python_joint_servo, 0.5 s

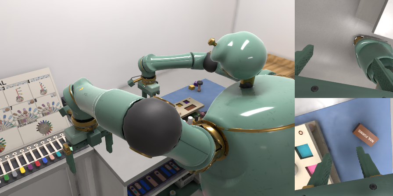R joints 107 7 -90 70 128 -112 14, 582 -5 95, 0 0 -100, 100 -9 0, 47. L joints 37 139 -24 126 156 -85 33, 328 438 217, 0 0 -100, 0 -100 0, 110. Torso joints 203. Base. Camera -184 672 745, 64 -56 -52, -66 -75 0
right.servo_j([1.875, 0.115, -1.568, 1.214, 2.240, -1.946, 0.249])
right.gripper.move(0.047)
left.servo_j([0.644, 2.424, -0.414, 2.192, 2.720, -1.476, 0.572])
left.gripper.move(0.110)
torso.move(0.203)
base.move(0.000, 0.000, 0.000)

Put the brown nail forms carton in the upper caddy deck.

right.servo_j([1.803, 0.051, -1.477, 1.037, 2.151, -1.998, -0.208])
